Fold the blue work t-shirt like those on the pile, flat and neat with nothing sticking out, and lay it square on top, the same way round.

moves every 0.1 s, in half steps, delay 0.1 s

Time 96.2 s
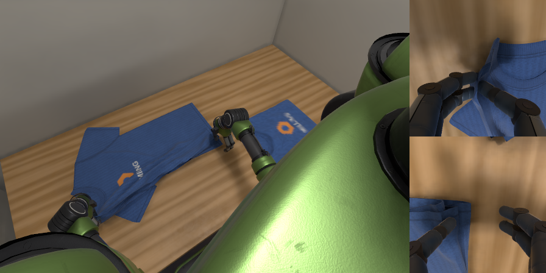C556 R523728394505599492563490423060t500461646i512538647m488538647e563663305 L401723306500600500462500593000t500507642i512491645m488492644e475663236

R501514498
R500514500
hold
hold
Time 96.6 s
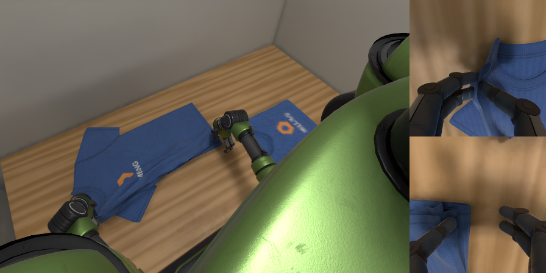C556 R523731394506599491563490423060t500461646i512538647m488538647e562663305 L401723306500600500462500593000t500507642i512491645m488492644e475663236

hold
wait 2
R501502498
hold
R501504498
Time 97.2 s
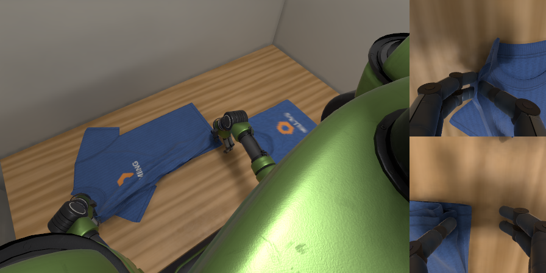C556 R523732394506599491563490423060t500461646i512538647m488538647e562663305 L401723306500600500462500593000t500507642i512491645m488492644e475663236

R501502498
R501504498
R501504498
R501504498
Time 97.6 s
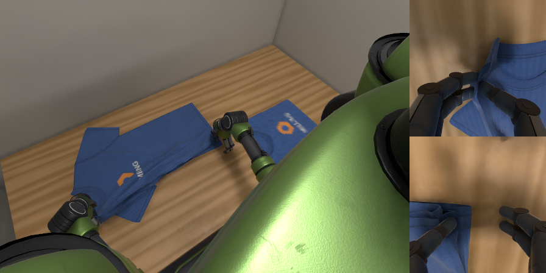C556 R523732394506599492564490423060t500461646i512538647m488538647e562663305 L401723306500600500462500593000t500507642i512491645m488492644e475663236

R501504498
R501506498
hold
R501498498500500500500t500499500
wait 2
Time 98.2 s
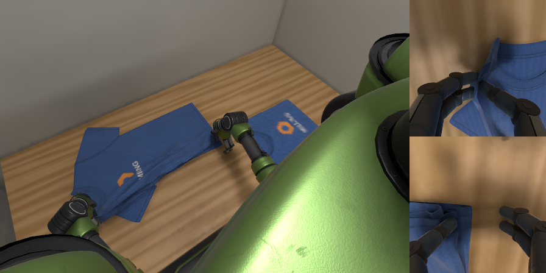C556 R523733394505600492564491423059t500462645i512538647m488538647e562663305 L401723306500600500462500593000t500507642i512491645m488492644e475663236

R501500498
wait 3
R501500498498500499500t500498500
R501502498
hold
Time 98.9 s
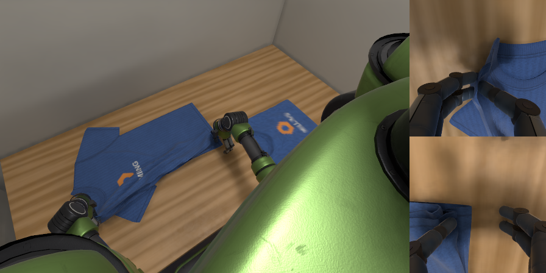C556 R523732394505600492564490423060t500461645i512538647m488538647e562663305 L401723306500600500462500593000t500507642i512491645m488492644e475663236

hold
R501504498
hold
R504502495
R506502492
R508504489
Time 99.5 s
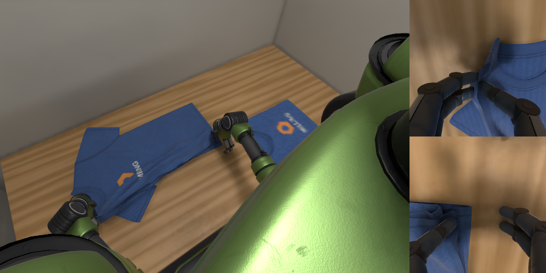C556 R523733394505600492564490423060t500461645i512538647m488538647e562663305 L401723306500600500462500593000t500507642i512491645m488492644e475663236

R509504487
R509502487
R511502485t500502501
R512504487
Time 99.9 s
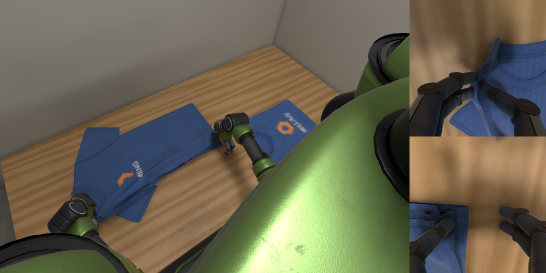C556 R524733392505600492564491423063t500458645i512538647m488538647e563663304 L401723306500600500462500593000t500507642i512491645m488492644e475663236

R512504487t500503500
R513504485t500503500
R513504485t500504500
R513504485
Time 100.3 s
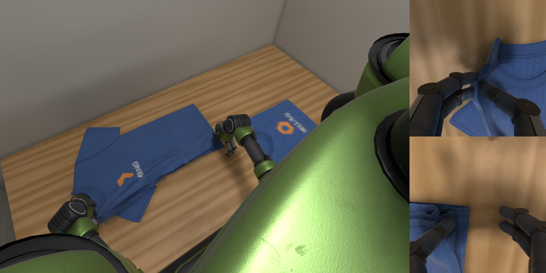C556 R525733390505600492564491423062t500459646i512538647m488538647e564663302 L401723306500600500462500593000t500507642i512491645m488492644e475663236

R513504485
R512504484t500503500
R512504484
R512504484
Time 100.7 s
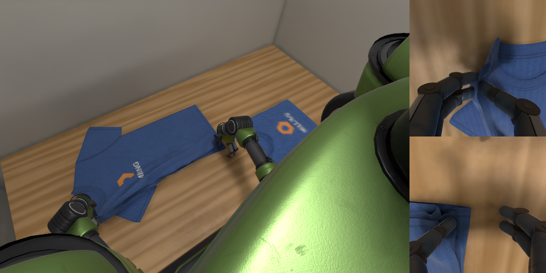C556 R527733388505600492564491423060t500461646i512538647m488538647e565663299 L401723306500600500462500593000t500507642i512491645m488492644e475663236

R513504485t500503500
R513504485
R513504485
R512504484t500502500
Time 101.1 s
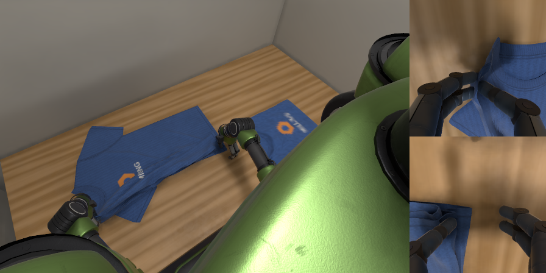C556 R528733387505600492564491423059t500462646i512538647m488538647e566663297 L401723306500600500462500593000t500507642i512491645m488492644e475663236

R512504484
R512504484
R513504485t500501500
R513504485
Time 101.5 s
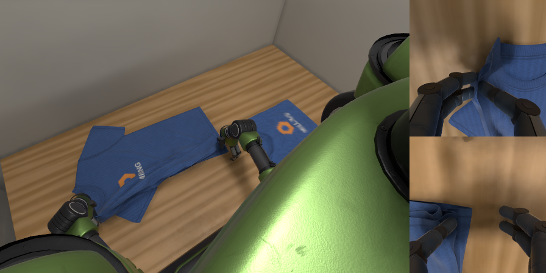C556 R530733384505600492564491423059t500462645i512538647m488538647e566663295 L401723306500600500462500593000t500507642i512491645m488492644e475663236

R513504485
R513504485
R512504487
R512504487
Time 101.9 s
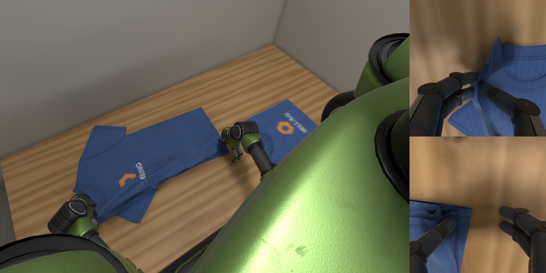C556 R531733383505600492564491423060t500461645i512538647m488538647e567663293 L401723306500600500462500593000t500507642i512491645m488492644e475663236

R511504485
R511504485t500501500
R509504487
R510504490
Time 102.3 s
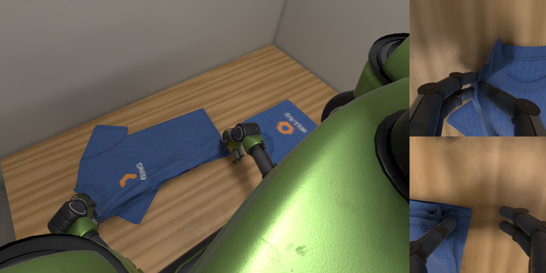C556 R533733381505600492564491423060t500461645i512538647m488538647e568662291 L401723306500600500462500593000t500507642i512491645m488492644e475663236

hold
R505504496
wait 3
R502500497t500502501
R502494497i500499500m500499500
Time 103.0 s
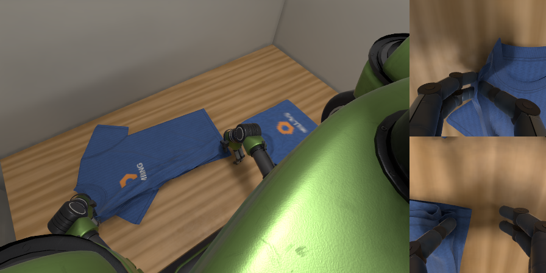C556 R533733380505600492564491423060t500461645i512538647m488538647e568662290 L401723306500600500462500593000t500507642i512491645m488492644e475663236

R502490497500502500500t500505500i500497500m500497500
R501484498t500503500i500498500m500498500
R500482500502502501500t500507498i500494499m500494499
R499480502503502500500t500501500i500499500m500499500
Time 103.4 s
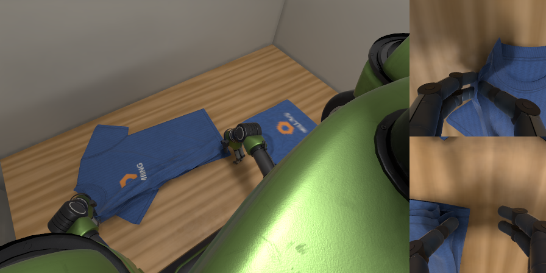C556 R533731380505600492563491423055t500464646i512536647m488536647e568662289 L401723306500600500462500593000t500507642i512491645m488492644e475663236

R496482502504504501500t500504500i500497500m500497500
R495486504503504502500t500501500i500497500m500498500
R494490505505506504500t500506499i500495499m500495499
R490494507506506505500t500503500i500497500m500497500
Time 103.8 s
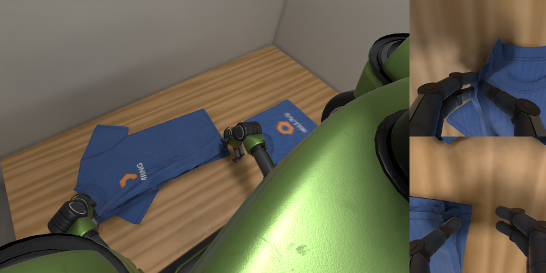C556 R533729381504600494562493422048t500468645i512532647m488532646e568662289 L401723306500600500462500593000t500507642i512491645m488492644e475663236

R482496514511508505500t500504500i500495500m500496500
R475498521514510508500t500504501m500496501
R471500526513512509500i500495500m500496500
R471500526513512509500t500504500i500495500m500496500
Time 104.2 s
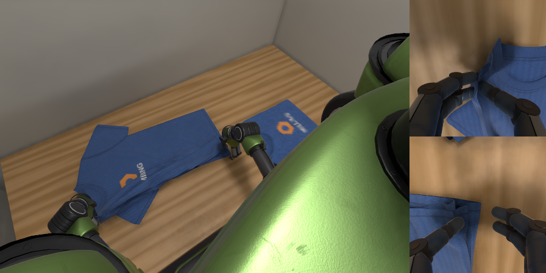C556 R529728384501600500558499418038t500473645i512527646m488528647e569662289 L401723306500600500462500593000t500507642i512491645m488492644e475663236

R478500521510508507500t500504500i500496500m500495500
R486502512i500496500m500495500
R494504505503502502500t500504499m500497500
R497506500t500513496i500491498m500491498
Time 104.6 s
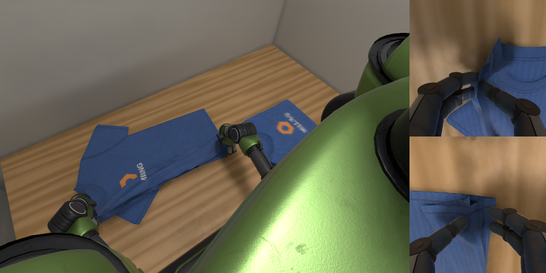C556 R526728387497600504554505416028t500477645i512522646m488522646e568662290 L401723306500600500462500593000t500507642i512491645m488492644e475663236

R500510500t500504499i500498499m500497499
R501514498t500497501i500501500m500501500
R501516498i500504501m500503501
R501516498
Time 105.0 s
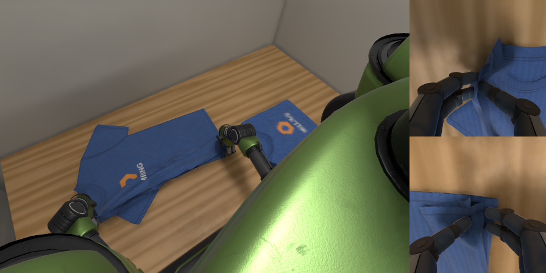C556 R525730387497600505554506416022t500481645i512519646m488519646e568662290 L401723306500600500462500593000t500507642i512491645m488492644e475663236

R501516498i500501501
R501514498
R501510498
hold
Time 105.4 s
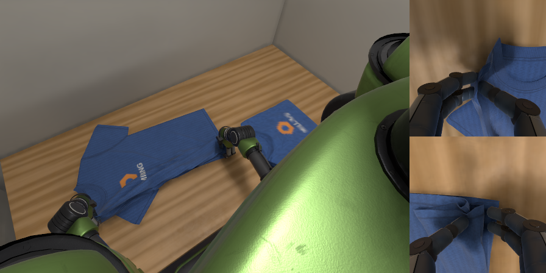C556 R525733387497600505554506416026t500478645i512521647m488521646e568662291 L401723306500600500462500593000t500507642i512491645m488492644e475663236

hold
hold
hold
R501502498
Rt500499501
R501504498
hold
hold
hold
Rt500498500
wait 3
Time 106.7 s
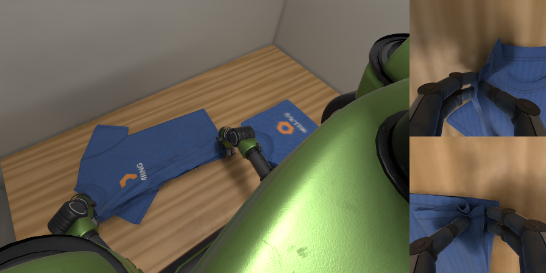C556 R525733387497600505554506416026t500478645i512521647m488521647e568662291 L401723306500600500462500593000t500507642i512491645m488492644e475663236

hold
hold
Rt500498501
Rm500501501
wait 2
Rt500503499i500497499m500497499
Rt500512496i500490497m500491497
R501502498t500519493i500485495m500485495
Rt500517493
Rt500516493i500487495m500487495
R501500498t500507498i500493499m500492498
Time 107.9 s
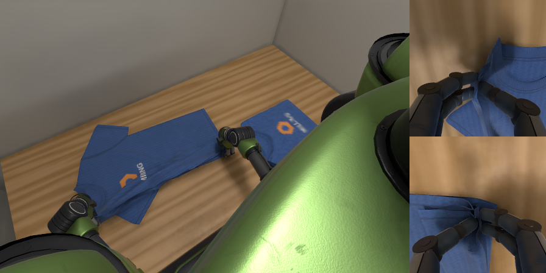C556 R525734387497600505554506416000t500493640i512509643m488510643e568662291 L401723306500600500462500593000t500507642i512491645m488492644e475663236

Rt500502501i500497501m500496500
R501502498t500499502i500499501m500499501
R500502500t500498502i500500501
R501504498t500497502m500500501
Rt500496503i500501501
R501502498m500501501
Rt500496502i500502501
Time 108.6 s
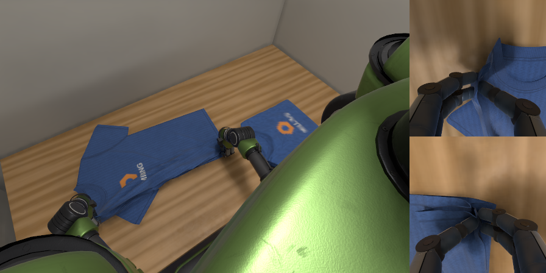C556 R525734387497600505554506416000t500492643i512509645m488510645e568662291 L401723306500600500462500593000t500507642i512491645m488492644e475663236

Rt500494502i500503501m500503501
Rt500492502i500505501m500505501
R501502498i500505501
Rt500492503i500505501m500505501
Rt500492503i500505501m500505501
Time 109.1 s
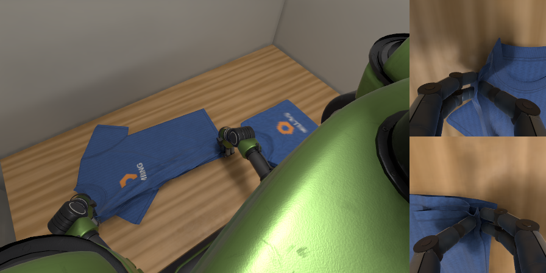C556 R525734387497600505554506416007t500488644i512512646m488512646e568662291 L401723306500600500462500593000t500507642i512491645m488492644e475663236

Rt500498501i500500501m500499500
R501502498t500505498i500494498m500494498
Rt500511495i500489496m500489496
Rt500512495i500489496m500489496
Rt500516492i500487494m500486494
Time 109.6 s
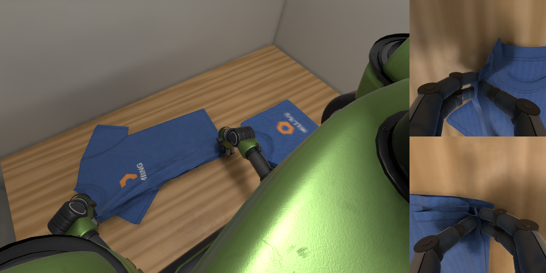C556 R525734387497600505554506416000t500492642i512508644m488509645e568662291 L401723306500600500462500593000t500507642i512491645m488492644e475663236

R501500498t500516491i500486494m500486494
Rt500515492i500487494
Rt500513494i500489496m500489496
R501502498t500511494i500491496m500491496
Rt500510496i500492497m500492497
Rt500509496i500493497m500493497
Rt500507497i500494498m500494498
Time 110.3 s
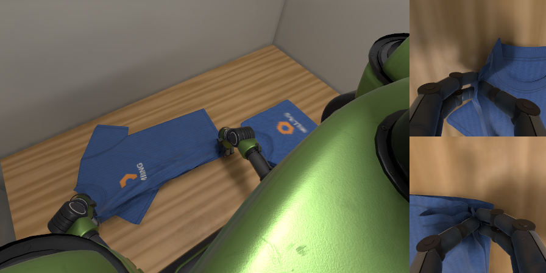C556 R525734387497600505554506416000t500493642i512507645m488506645e568662291 L401723306500600500462500593000t500507642i512491645m488492644e475663236

Rt500505498i500495498m500495498
Rt500504499i500496499m500497499
Rt500511495i500491496m500491496
Rt500520488i500483492m500483492
Rt500522486i500481490m500481490
R501502498t500522486
hold
R501502498
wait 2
R501494498
R502484497
R502472497
R504464495500498500500
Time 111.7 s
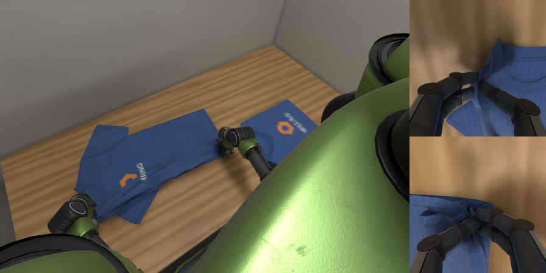C556 R525734387497600505554506416000t500494642i512505644m488505644e568662291 L401723306500600500462500593000t500507642i512491645m488492644e475663236

R505460494
R507462490500496500500
R507464488500496500500
R508468486498494499500
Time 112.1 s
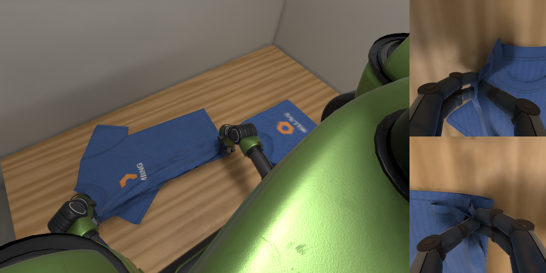C556 R526728386497600505555506416000t500494642i512505644m488505644e569662289 L401723306500600500462500593000t500507642i512491645m488492644e475663236

R510472483498494499500
R511476481498494499500
R513480475498492499500
R514484471497492498500
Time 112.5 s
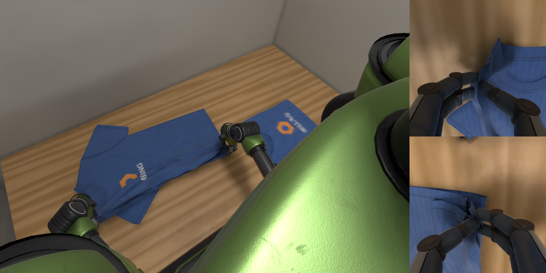C556 R527723384497600504557505418000t500494642i512505644m488505644e570662287 L401723306500600500462500593000t500507642i512491645m488492644e475663236

R517488466497490498500
R517488466497490498500
R519492464497488498500
R519492464497488498500
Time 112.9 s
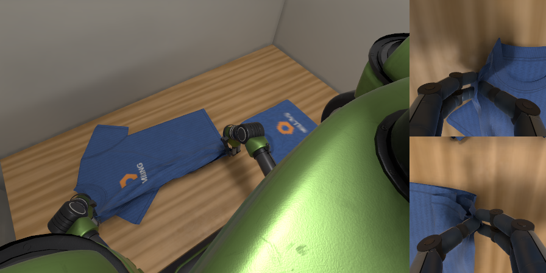C556 R530721379498600503562503421000t500494642i512505644m488505644e571661282 L401723306500600500462500593000t500507642i512491645m488492644e475663236

R517496466495490496500
R515496469497492498500
R510498480497494498500
hold
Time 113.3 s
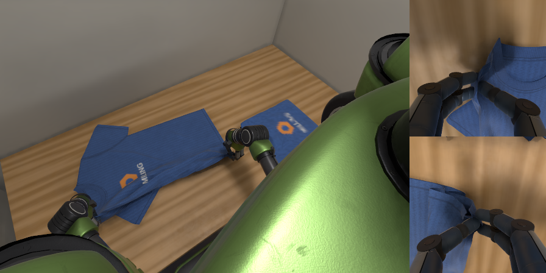C556 R532720373500600501566501425000t500494642i512505644m488505644e572660278 L401723306500600500462500593000t500507642i512491645m488492644e475663236

hold
hold
hold
hold
L499498502 B498500500
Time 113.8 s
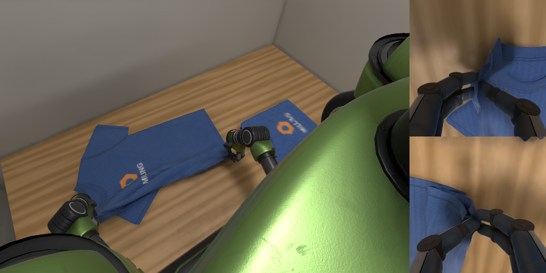C556 R533720372500600500568500426000t500494642i512505644m488505644e572660277 L401723306500600500462500593000t500507642i512491645m488492644e475663236

R501498498502500501500 L496498505 B496500500
L493498510 B494500500
L491498513 B492500500
L487498518 B490500500
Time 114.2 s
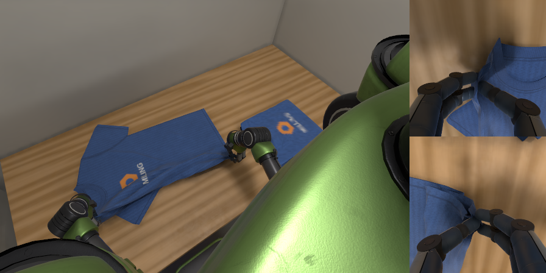C556 R534720371500600500568500426000t500494642i512505644m488505644e573660276 L401723306500600500462500593000t500507642i512491645m488492644e475663235

L486498522 B488500500
L484498525 B486500500
L482498529 B485500500
L479498529 B484500500
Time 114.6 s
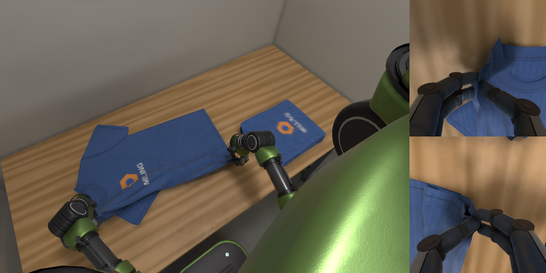C556 R537720367500600500568500426000t500494642i512505644m488505644e576660272 L401723306500600500462500593000t500507642i512491645m488492644e475663234

L478500531 B484500500
L476498532 B483500499
L478498534 B483500499
L478498534 B483500500
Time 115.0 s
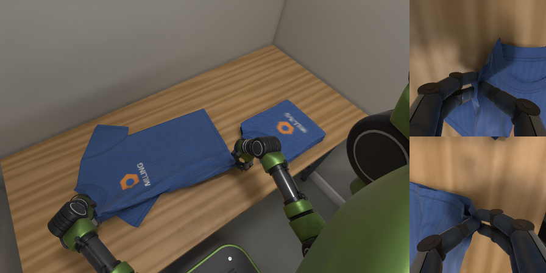C556 R541720361500600500567500426000t500494642i512505644m488505644e579660267 L401723306500600500462500593000t500507642i512491645m488492644e473662233

L478498534 B484500500
L479498532 B485500500
L480498530 B486500500
L481498526 B487500500
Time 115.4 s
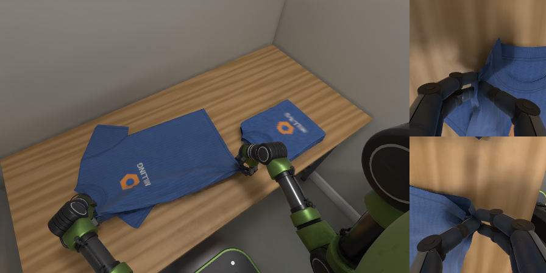C556 R544720356500600500567500426000t500494642i512505644m488505644e583660261 L401723306500600500462500593000t500507642i512491645m488492644e472661232

L484498523 B488500500
L487498518 B490500500
L491498516 B492500500
L495500511 B495500500
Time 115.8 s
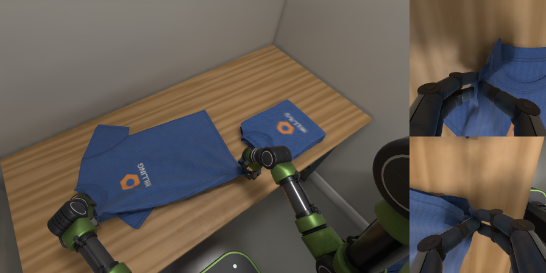C556 R547720352500600500567500426000t500494642i512505644m488505644e586660257 L401723306500600500462500593000t500507642i512491645m488492644e471660232

L494500508 B497500500
hold
hold
L501498498
